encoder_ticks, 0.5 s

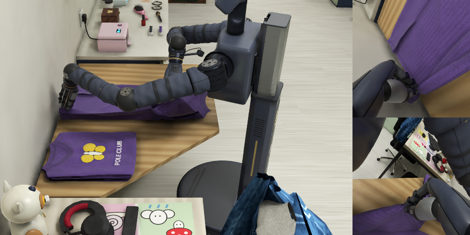R joints 74 5 -76 124 75 -70 6, 248 146 881, 6 7 -100, -31 95 5, 0, tips 15 41 125, 22 50 126, 6 51 126, -12 47 121, -28 49 110. L joints 73 34 -68 57 78 -65 -58, 708 279 782, 22 35 -91, -37 89 26, 0, tips 15 -40 125, 22 -53 126, 4 -51 125, -12 -47 121, -28 -49 109. Torso joints 558. Base. Camera -302 1616 1859, 28 -77 -57, -93 -36 2
2890,2110,1187,3455,2898,1251,2111,0,15,41,125,22,50,126,6,51,126,-12,47,121,-28,49,110,2880,2439,1278,2702,2940,1303,1388,0,15,-40,125,22,-53,126,4,-51,125,-12,-47,121,-28,-49,109,558,0,0,2048

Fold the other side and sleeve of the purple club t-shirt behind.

2950,2018,1138,3399,2878,1267,2169,0,20,79,104,18,28,115,5,40,120,-12,47,121,-28,49,110,2849,2479,1316,2718,2992,1326,1348,0,20,-80,104,19,-29,115,5,-41,120,-12,-47,121,-28,-50,109,558,0,0,2048
